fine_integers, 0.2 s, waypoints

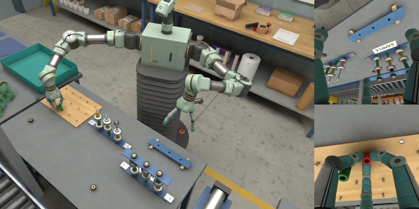R 411 -608 20, 0 0 -100, -87 -49 0, 14, tips 0 -15 146, 13 8 147, -13 7 147. L 505 183 232, 13 -17 -98, 39 91 -11, 142, tips 0 82 147, 71 -41 147, -71 -41 147. Base. Camera 1323 220 1136, -70 -13 -70, -24 97 5
41072,-60819,1956,27091,-15819,16,1380,0,-1512,14647,1320,751,14653,-1257,701,14669,50454,18273,23231,5847,29190,-2103,14210,0,8202,14656,7109,-4105,14653,-7110,-4103,14653,0,0,0

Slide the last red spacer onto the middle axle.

40836,-59848,6956,27093,-15814,8,0,0,-912,14347,668,377,14327,-614,367,14333,50489,18347,23195,5891,29160,-2074,14210,0,8202,14656,7109,-4105,14653,-7110,-4103,14653,0,0,0
